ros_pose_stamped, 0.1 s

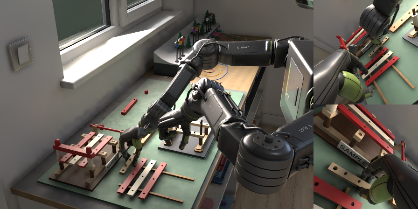R 608 -19 23, 0 0 -100, 97 -24 0, 13, tips 14 32 124, 23 59 126, 6 60 125, -10 40 60, -21 40 54. L 441 122 185, 0 0 -100, -91 42 0, 17, tips 15 -25 124, 15 -69 125, 6 -44 74, -10 -40 66, -21 -39 59. Base. Camera 367 988 763, 13 -88 -46, -99 -13 -2
right_pose: {position: {x: 0.6082, y: -0.0188, z: 0.0230}, orientation: {x: 0.787, y: 0.617, z: 0.002, w: 0.000}}
right_gripper: {position: 0.0129}
right_thumb: {thumb_x: 0.0145, thumb_y: 0.0319, thumb_z: 0.1245}
right_index: {index_x: 0.0233, index_y: 0.0594, index_z: 0.1256}
right_middle: {middle_x: 0.0058, middle_y: 0.0602, middle_z: 0.1252}
right_ring: {ring_x: -0.0099, ring_y: 0.0402, ring_z: 0.0597}
right_little: {little_x: -0.0214, little_y: 0.0398, little_z: 0.0543}
left_pose: {position: {x: 0.4406, y: 0.1216, z: 0.1853}, orientation: {x: 0.539, y: -0.842, z: 0.002, w: 0.001}}
left_gripper: {position: 0.0167}
left_thumb: {thumb_x: 0.0149, thumb_y: -0.0246, thumb_z: 0.1241}
left_index: {index_x: 0.0153, index_y: -0.0689, index_z: 0.1252}
left_middle: {middle_x: 0.0063, middle_y: -0.0438, middle_z: 0.0737}
left_ring: {ring_x: -0.0097, ring_y: -0.0401, ring_z: 0.0662}
left_little: {little_x: -0.0214, little_y: -0.0389, little_z: 0.0593}
base: {forward: 0.0000, left: 0.0000, turn_left: 0.000}

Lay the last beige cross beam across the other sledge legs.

right_pose: {position: {x: 0.6085, y: -0.0193, z: 0.0377}, orientation: {x: 0.787, y: 0.616, z: 0.002, w: 0.001}}
right_gripper: {position: 0.0002}
right_thumb: {thumb_x: 0.0168, thumb_y: 0.0508, thumb_z: 0.1179}
right_index: {index_x: 0.0218, index_y: 0.0496, index_z: 0.1224}
right_middle: {middle_x: 0.0055, middle_y: 0.0525, middle_z: 0.1220}
right_ring: {ring_x: -0.0099, ring_y: 0.0414, ring_z: 0.0571}
right_little: {little_x: -0.0212, little_y: 0.0405, little_z: 0.0525}
left_pose: {position: {x: 0.4408, y: 0.1217, z: 0.1852}, orientation: {x: 0.539, y: -0.842, z: 0.001, w: 0.001}}
left_gripper: {position: 0.0172}
left_thumb: {thumb_x: 0.0150, thumb_y: -0.0246, thumb_z: 0.1241}
left_index: {index_x: 0.0152, index_y: -0.0685, index_z: 0.1252}
left_middle: {middle_x: 0.0063, middle_y: -0.0439, middle_z: 0.0740}
left_ring: {ring_x: -0.0097, ring_y: -0.0401, ring_z: 0.0664}
left_little: {little_x: -0.0212, little_y: -0.0389, little_z: 0.0590}
base: {forward: 0.0000, left: -0.0001, turn_left: 0.000}
